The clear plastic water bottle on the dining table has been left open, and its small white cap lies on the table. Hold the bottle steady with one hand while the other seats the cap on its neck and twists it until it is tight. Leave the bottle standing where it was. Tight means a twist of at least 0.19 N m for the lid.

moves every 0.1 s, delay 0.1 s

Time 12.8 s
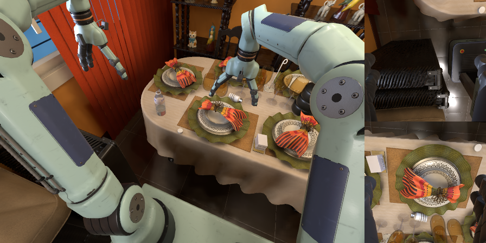C551 R553615381500600500408500539152t500408677i515590678m485590678e564537293 L420592394500600500592500461152t500592677i515409678m485409678e425525305

hold
R500501500501499500500t500504500i500497500m500497500 L506506499t500496500i500504500m500504500
R499502500503498501500t500507500i500493500m500493500 L516515499t500493500i500508500m500508500
R499503500505496501500t500510500i500490500m500490500 L527526498t500490500i500510500m500510500
R500503501506495501500t500510500i500490500m500490500 L536534497t500490500i500510500m500510500
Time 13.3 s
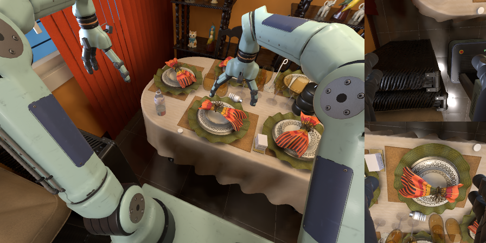C551 R552616381499600504407498537144t500416677i515583679m485583679e565536291 L426598394500600500592500461144t500585677i515418678m485418678e426524305

R499505501507494501500t500509499i500490499m500490499 L540538496t500491500i500510500m500510500
R498505501508494501500t500507499i500490499m500490499 L541539496t500493500i500510500m500510500
R498505500508494501500t500506500i500490500m500490500 L541540496t500494500i500510500m500510500
R498504501507494501500t500506500i500490500m500490500 L541540496t500494500i500511500m500511500
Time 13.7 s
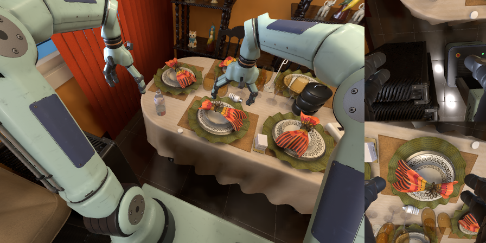C551 R552618382497599514404493528121t500426677i515570678m485570678e569532286 L442614392499600500592500461121t500574677i515430678m485430678e428524307

R499505501507494501500t500507500i500489500m500489500 L541540497t500493500i500511500m500511500
R499505501508494501500t500508500i500489500m500489500 L540539497t500493500i500511500m500511500
R498505500508494502500t500508500i500489500m500489500 L541539496t500492500i500511500m500511500
R499504501507494502500t500508500i500489500m500489500 L541539496t500492500i500511500m500511500
